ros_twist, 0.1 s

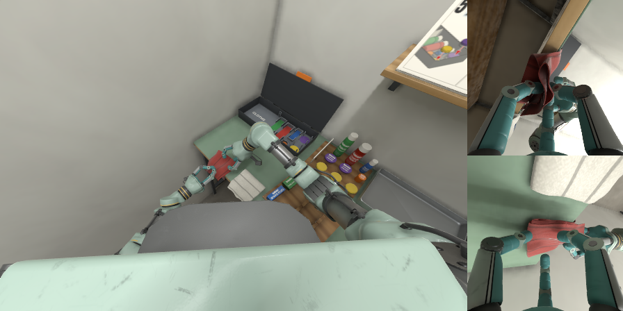R 503 -9 837, 7 49 -87, -47 78 41, 47, tips 0 -32 146, 27 16 147, -27 15 147. L 474 71 811, 66 -75 0, 66 58 49, 2, tips 0 9 143, 7 -6 143, -8 3 140. Base. Head -3 56. Camera 96 -3 1492, 55 -3 -83, -5 -100 0

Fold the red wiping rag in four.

right_twist: {linear: {x: 0.022, y: 0.008, z: 0.001}, angular: {x: -0.35, y: 0.37, z: -0.55}}
right_gripper: {position: 0.050}
right_thumb: {thumb_x: 0.000, thumb_y: 0.000, thumb_z: 0.000}
right_index: {index_x: 0.000, index_y: 0.000, index_z: 0.000}
right_middle: {middle_x: 0.000, middle_y: 0.000, middle_z: 0.000}
left_twist: {linear: {x: 0.000, y: 0.000, z: 0.000}, angular: {x: 0.00, y: 0.00, z: 0.00}}
left_gripper: {position: 0.016}
left_thumb: {thumb_x: 0.000, thumb_y: 0.000, thumb_z: 0.000}
left_index: {index_x: 0.000, index_y: 0.000, index_z: 0.000}
left_middle: {middle_x: 0.000, middle_y: 0.000, middle_z: 0.000}
cmd_vel: {linear: {x: 0.000, y: 0.000}, angular: {z: 0.00}}
head: {pan: 0.00, tilt: 0.00}
